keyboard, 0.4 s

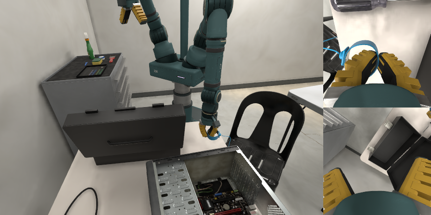R -129 68 833, 0 100 0, 76 0 -65, 87. L 189 544 629, -1 99 -10, -100 -1 6, 1. Camera 626, -3 52 85, 100 6 0

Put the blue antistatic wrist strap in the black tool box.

L> a17 r80 w3 i1 q22 j3 x1
